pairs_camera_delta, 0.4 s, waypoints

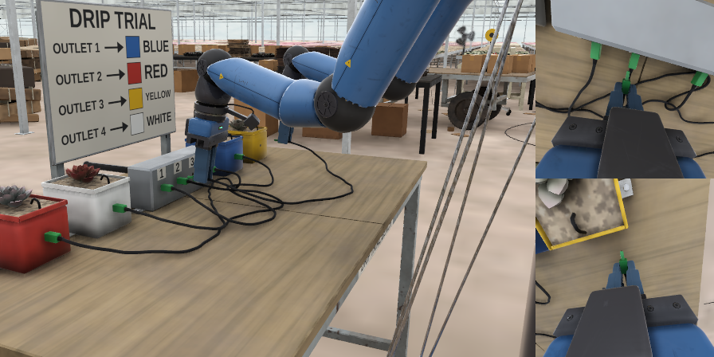R 49 -114 1542, -14 94 32, 47 -22 86, 12. L -135 -7 1133, -15 94 29, 34 -23 91, 12. Base. Camera 1144, 1 -97 -25

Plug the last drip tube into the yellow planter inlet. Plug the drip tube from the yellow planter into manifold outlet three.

R: position x=-6 y=-2 z=+13 rotation rx=+0.4 ry=-3.9 rz=-0.6 grip=-12 | L: position x=+1 y=-5 z=+27 rotation rx=+0.5 ry=+3.9 rz=+1.0 grip=-12 | base forward=+0 left=+0 turn_left=+0.0
